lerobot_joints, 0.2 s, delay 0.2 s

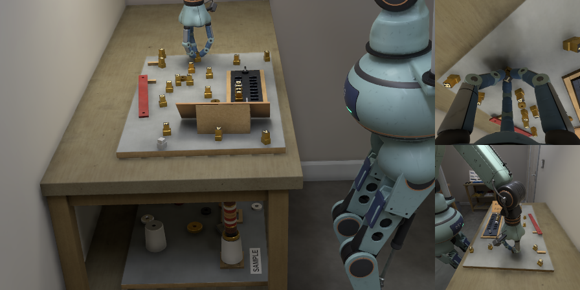R joints 24 44 88 3 44 -140, 516 -233 53, 1 0 -100, -41 91 -1, 11, tips 0 -13 146, 13 6 146, -13 6 146. Torso joints 316. Base. Camera 390 1538 722, 4 -87 -49, -100 -2 -4
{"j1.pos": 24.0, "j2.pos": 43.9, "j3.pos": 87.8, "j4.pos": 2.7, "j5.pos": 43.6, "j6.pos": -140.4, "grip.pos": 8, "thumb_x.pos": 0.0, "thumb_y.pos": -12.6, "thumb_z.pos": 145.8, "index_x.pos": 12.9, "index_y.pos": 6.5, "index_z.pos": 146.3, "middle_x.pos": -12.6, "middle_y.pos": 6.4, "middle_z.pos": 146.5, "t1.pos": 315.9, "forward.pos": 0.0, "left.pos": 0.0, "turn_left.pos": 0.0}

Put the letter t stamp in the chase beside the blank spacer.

{"j1.pos": 23.8, "j2.pos": 39.9, "j3.pos": 88.8, "j4.pos": 2.5, "j5.pos": 46.6, "j6.pos": -139.2, "grip.pos": 0, "thumb_x.pos": 0.0, "thumb_y.pos": -9.3, "thumb_z.pos": 144.7, "index_x.pos": 6.0, "index_y.pos": 3.7, "index_z.pos": 143.0, "middle_x.pos": -4.9, "middle_y.pos": 3.1, "middle_z.pos": 143.1, "t1.pos": 316.0, "forward.pos": -0.3, "left.pos": 0.2, "turn_left.pos": 0.0}
